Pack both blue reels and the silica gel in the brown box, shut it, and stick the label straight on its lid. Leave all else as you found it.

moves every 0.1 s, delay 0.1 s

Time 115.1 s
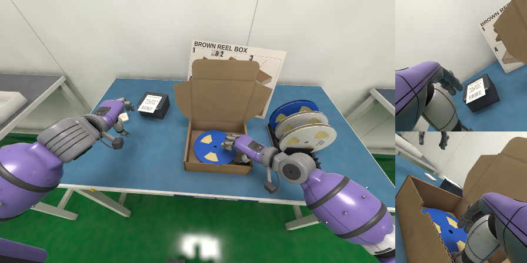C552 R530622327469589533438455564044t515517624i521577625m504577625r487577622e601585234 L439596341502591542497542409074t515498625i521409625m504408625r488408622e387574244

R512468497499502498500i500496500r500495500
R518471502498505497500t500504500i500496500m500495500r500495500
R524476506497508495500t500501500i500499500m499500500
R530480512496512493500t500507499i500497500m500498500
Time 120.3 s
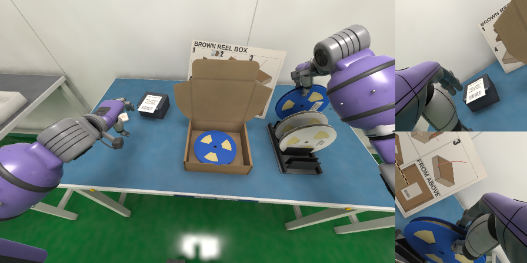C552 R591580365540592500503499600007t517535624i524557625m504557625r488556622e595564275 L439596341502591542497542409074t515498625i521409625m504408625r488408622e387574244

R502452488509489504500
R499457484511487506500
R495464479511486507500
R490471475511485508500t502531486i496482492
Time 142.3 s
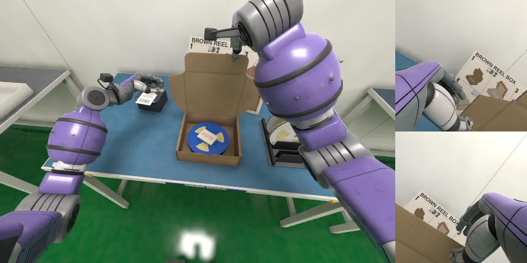C552 R525549366505588547509453588032t515523624i521570625m504570625r487571621e566569290 L464584374591534523524500403032t515476624i521430625m504430625r487429622e420593269

L500500500
hold
Rt500503500i500497500m500497500r500497500
R500503502t500505500i500495500m500495500r500495500
R500508504i500495500m500495500r500495500
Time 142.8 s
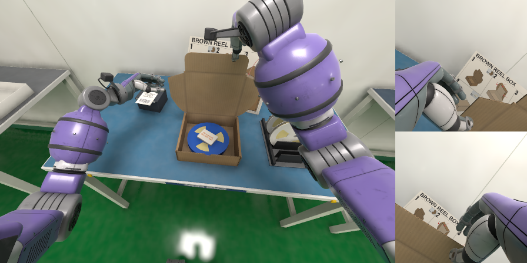C552 R525549366505588547509453588029t515524624i521569625m504568625r487569621e566569290 L464584374591534523524500403032t515476624i521430625m504430625r487429622e420593269

R501515508t500501500i500499500m500499500
R501519510t500506499i500496499m500498499
R501518510500500501500t500501500i500499500m500499500
R501514507t500503500i500498500
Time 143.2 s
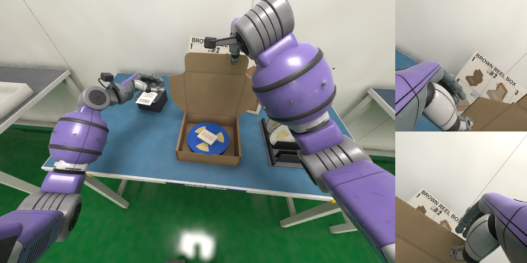C552 R525554369505588547509453588022t515528624i521565625m504565625r487565621e566571288 L464584374591534523524500403032t515476624i521430625m504430625r487429622e420593269

R501508504t501507498i500496499m500497499
Rt500499500i500501500m500500501
Ri500501500m500501500
hold
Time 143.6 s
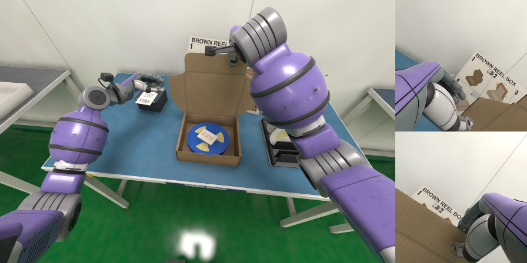C552 R525558371504588547509453588014t516534623i521562625m504563625r487565621e566573287 L464584374591534523524500403032t515476624i521430625m504430625r487429622e420593269

Rt500501501i500499501m500497500r500497500
Rt500504500i500496500m500495500r500495500
R500501500t500505500i500495500r500495500
R500501501t500505500i500494500m500495500r500495500
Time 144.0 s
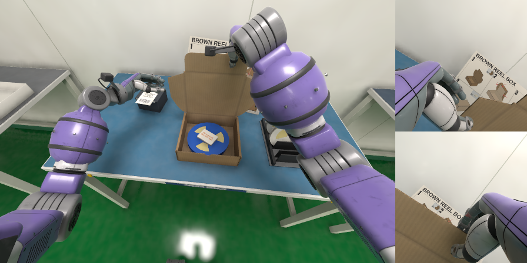C552 R525558371504588547509453588016t515531624i521562626m504562625r487563622e566573287 L464584374591534523524500403032t515476624i521430625m504430625r487429622e420593269

R500501501t500504500i500495500m500495500r500495500
R500501501t500504500i500495500m500495500r500495500
Rt500504500i500494500m500495500r500495500
R500501500t500502500i500495500m500495500r500495500
